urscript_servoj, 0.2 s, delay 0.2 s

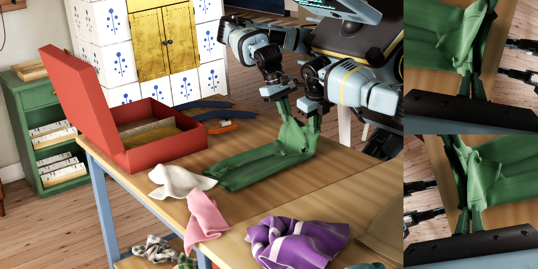R joints 143 29 -99 116 112 -70 -7, 408 -37 92, -12 24 -96, 99 1 -12, 7. L joints 124 40 -79 122 104 -87 -5, 403 98 91, -12 -24 -96, -99 -1 12, 6. Torso joints 280. Base. Camera 1464 1417 791, -42 -83 -38, -86 49 -11
servoj([2.4911, 0.5095, -1.7311, 2.0316, 1.9577, -1.2224, -0.1176]) # right
rq_move(240) # right
servoj([2.1671, 0.6961, -1.3704, 2.1332, 1.8111, -1.5146, -0.0914]) # left
rq_move(242) # left
set_torso([0.280])
set_base([0.000, 0.000, 0.0000])

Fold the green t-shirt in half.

servoj([2.4568, 0.4612, -1.7126, 1.8144, 2.0778, -1.3247, -0.2744]) # right
rq_move(239) # right
servoj([2.1743, 0.6491, -1.3693, 1.9203, 1.9081, -1.5793, -0.2289]) # left
rq_move(238) # left
set_torso([0.281])
